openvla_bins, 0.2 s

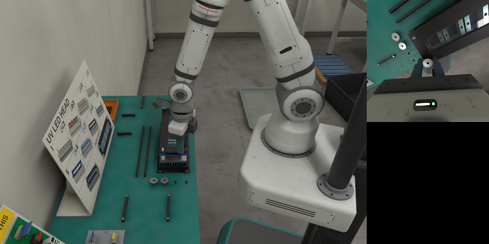R -2 80 1044, 1 79 61, 38 -57 73, 26. Base. Camera 1600, -1 -79 -61

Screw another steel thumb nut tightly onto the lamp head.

128 128 128 129 185 172 0 128 128 128
